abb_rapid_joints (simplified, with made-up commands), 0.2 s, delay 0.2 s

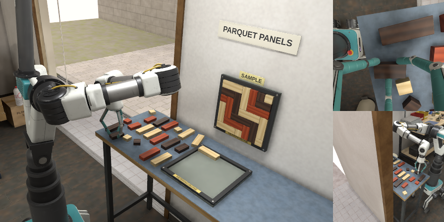R joints 109 23 -109 138 88 -72 142, 374 20 22, 0 0 -100, 88 -48 0, 43, tips 0 -28 199, 23 12 199, -26 15 200. Torso joints 266. Base. Camera -162 -1114 797, 53 71 -46, 81 -58 5
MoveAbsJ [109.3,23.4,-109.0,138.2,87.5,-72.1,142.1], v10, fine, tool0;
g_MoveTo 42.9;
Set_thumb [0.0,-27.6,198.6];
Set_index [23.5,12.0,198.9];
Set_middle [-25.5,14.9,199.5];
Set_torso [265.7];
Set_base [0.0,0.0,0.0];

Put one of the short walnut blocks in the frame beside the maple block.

MoveAbsJ [113.0,30.7,-106.0,138.2,94.2,-74.9,123.2], v200, fine, tool0;
g_MoveTo 28.3;
Set_thumb [0.0,-24.7,198.1];
Set_index [18.4,13.0,197.9];
Set_middle [-18.5,10.0,197.5];
Set_base [0.0,-0.1,0.0];
